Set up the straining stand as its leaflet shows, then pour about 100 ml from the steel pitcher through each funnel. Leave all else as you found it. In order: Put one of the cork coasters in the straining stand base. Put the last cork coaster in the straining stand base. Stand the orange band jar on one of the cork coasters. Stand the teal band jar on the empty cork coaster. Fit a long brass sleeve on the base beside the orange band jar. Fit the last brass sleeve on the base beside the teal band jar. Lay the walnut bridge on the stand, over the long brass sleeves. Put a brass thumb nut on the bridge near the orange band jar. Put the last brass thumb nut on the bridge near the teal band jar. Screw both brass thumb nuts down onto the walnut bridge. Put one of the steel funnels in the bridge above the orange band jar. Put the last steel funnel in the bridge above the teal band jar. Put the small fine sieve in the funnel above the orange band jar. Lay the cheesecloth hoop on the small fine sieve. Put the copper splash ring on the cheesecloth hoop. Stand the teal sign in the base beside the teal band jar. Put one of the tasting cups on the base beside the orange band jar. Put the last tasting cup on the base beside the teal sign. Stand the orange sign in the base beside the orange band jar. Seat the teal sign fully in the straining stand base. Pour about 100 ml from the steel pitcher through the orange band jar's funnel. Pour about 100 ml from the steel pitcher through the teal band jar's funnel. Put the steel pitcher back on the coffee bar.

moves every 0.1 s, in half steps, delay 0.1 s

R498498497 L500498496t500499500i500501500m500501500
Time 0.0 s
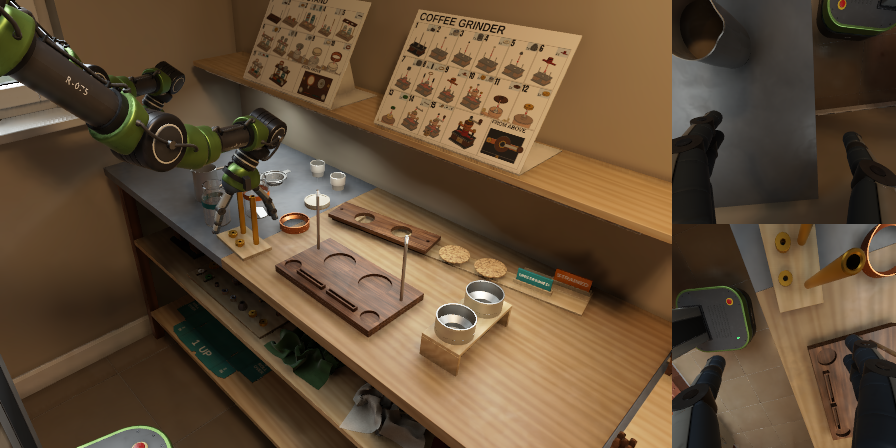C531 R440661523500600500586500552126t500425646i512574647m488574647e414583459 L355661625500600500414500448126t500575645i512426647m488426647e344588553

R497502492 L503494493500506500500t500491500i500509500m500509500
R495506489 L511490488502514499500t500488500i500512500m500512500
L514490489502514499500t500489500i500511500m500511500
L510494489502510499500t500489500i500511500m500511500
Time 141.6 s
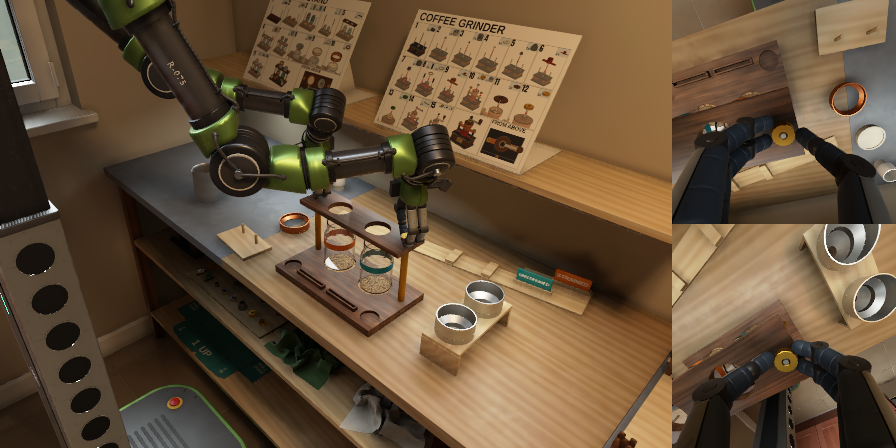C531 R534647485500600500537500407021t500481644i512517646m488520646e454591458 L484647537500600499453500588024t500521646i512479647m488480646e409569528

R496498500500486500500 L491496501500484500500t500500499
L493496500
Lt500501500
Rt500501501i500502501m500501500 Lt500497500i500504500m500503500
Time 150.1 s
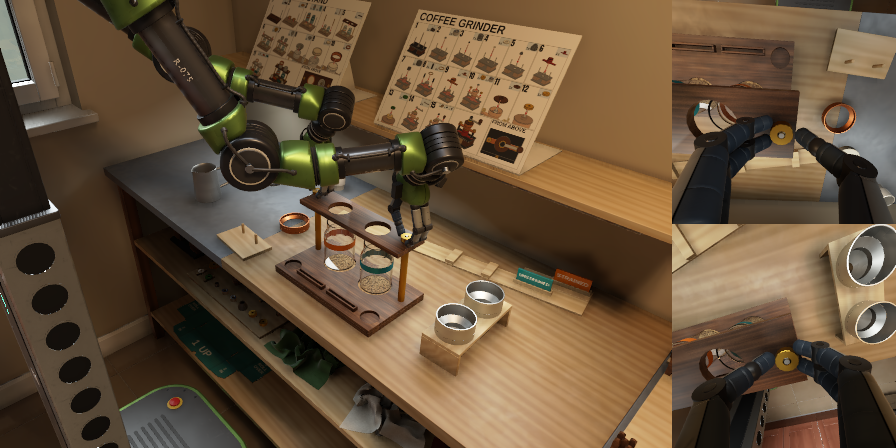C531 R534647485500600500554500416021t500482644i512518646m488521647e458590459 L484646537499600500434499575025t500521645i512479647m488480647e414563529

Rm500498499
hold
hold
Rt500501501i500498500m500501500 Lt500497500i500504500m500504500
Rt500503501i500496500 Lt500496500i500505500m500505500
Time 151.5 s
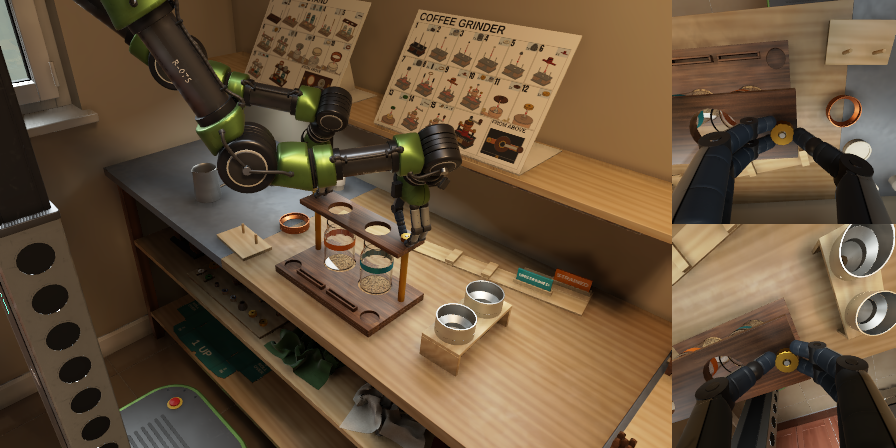C531 R535647485500600499531499405017t500484644i512515646m488520646e452592458 L484647537499600499459501591017t500517644i512483646m488484646e405573528

R499498498502616499500 L497498499502640499500
R499498498502616499500t500508497i500495498m500491497 L497498499502640499500
R497498499499616498500t500510497i500494498m500490497 L497498499501640497500
R496496498499616498500t500511496i500493498m500488496 L497498499501640497500
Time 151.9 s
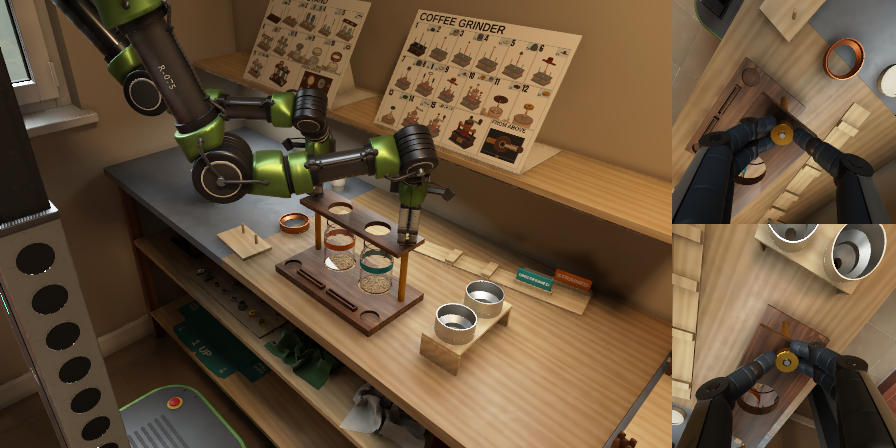C531 R535647485499600500463499407017t500484644i512515646m488520646e442596457 L485647537499600500540501592017t500517644i512483646m488484646e390585529

R496496498501614497500 L497498499501638497500
R496498498501610497500 L497498499501634497500
R497496499501580497500 L496496500501598497500
R498496501499544498500 L496496500500554496500
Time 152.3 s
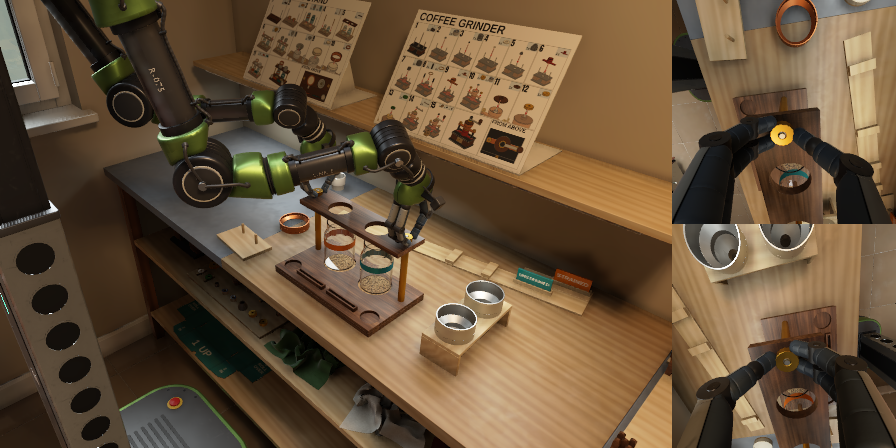C531 R535647484499600500413500451016t500484644i512515646m488520646e435598458 L485647537499600501594501534017t500517644i512484646m488484646e381590533

R497496502499516498500 L496496500499520498500
hold
hold
R497496502500496500500t500509497i500494498m500490497 L497498502498496501500t500490496i500508497m500508497
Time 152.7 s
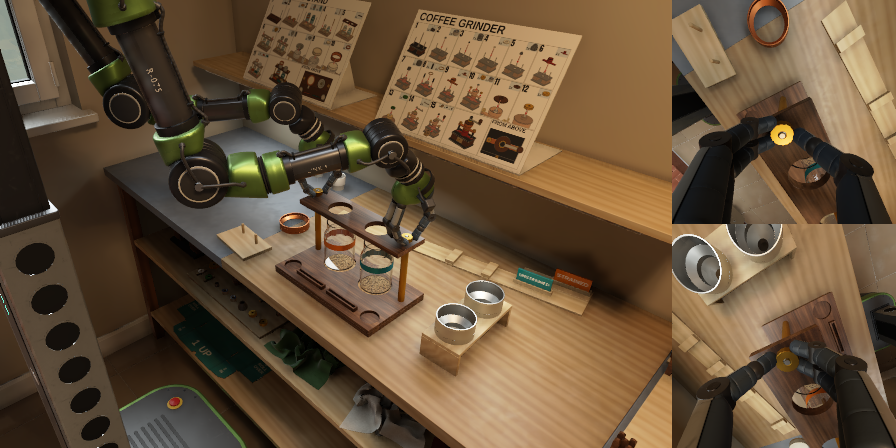C531 R535647484500600500407500462016t500484644i512515646m488520646e434598458 L485647537500600501598500519017t500517644i512484646m488484646e380590534

R497496502500486500500t500504499i500497499m500496499 L497498502500486500500t500496499i500503499m500503499
R497498502500456500500t500499500i500501500m500501500 L497498502500450500500t500501500i500499500m500499500
R497498502498424501500t500498500i500502500m500502500 L496498500500410500500t500502500i500498500m500498500
R496498505498400501500t500498500i500502500m500502500 L496498500500380500500t500502500i500497500m500498500
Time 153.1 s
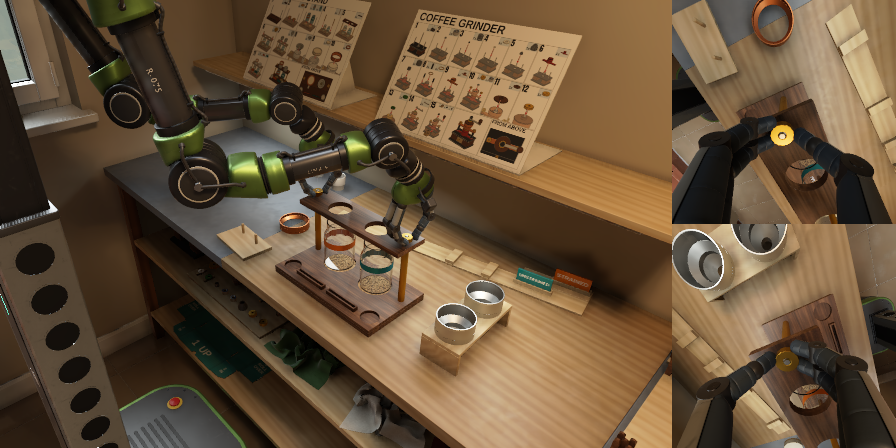C531 R535647484500600500414500449019t500483645i512516646m488521647e436597458 L484647537499600501594500535019t500519645i512483646m488482646e382589532

R498498504500390500500m500502500 L498498501502368499500i500498500
R498498504502386499500m500499500 L498498501502364499500
R497498502503386501500 L498496501502362499500
R497496502503386501500 L497496499502362499500t500499500
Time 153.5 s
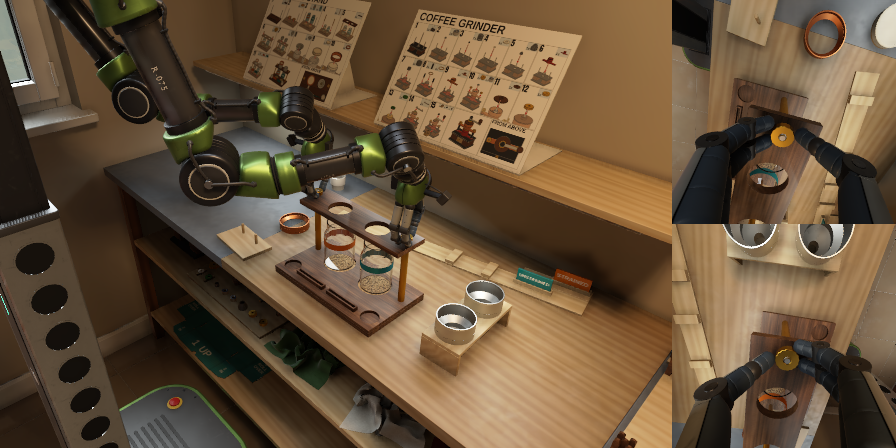C531 R535647485500600499462500407022t500481645i512519647m488522647e444595457 L484647537499600500542501591023t500521645i512481646m488481647e393583529

R497496502500386500500i500499499 L496496500502362499500
R495496503500386500500 L496496500501364502500t500501500i500499500m500499500
R495496503500390500500 L494496502501368502500t500501500
R494496502501422502500 L494494502501404502500i500499500
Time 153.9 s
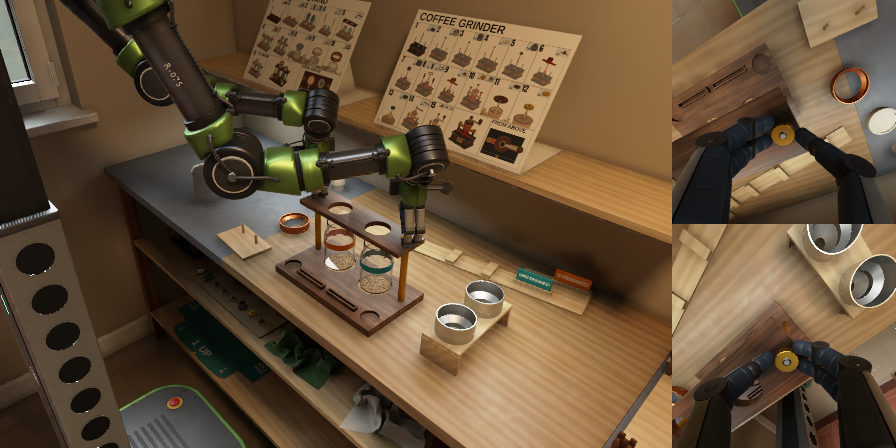C531 R535647485500600499530499405021t500481645i512518646m488521647e455591459 L484647537500600499461501592023t500521645i512480646m488480647e409569528

R496496500501458502500 Li500499500m500499500
hold
Lt500501500
hold
